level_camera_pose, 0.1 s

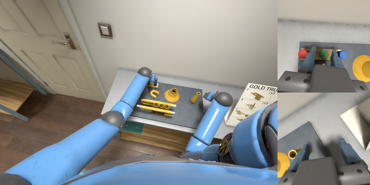R 461 702 396, 32 82 48, 83 0 -56, 80. L 75 722 581, 19 82 54, 94 0 -34, 41. Base. Camera 831, 0 84 54, 100 0 0
R615676349532582548583500444080 L519680395519582554594500466041 B500500500

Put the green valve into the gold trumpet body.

L519681395519582554594500466016
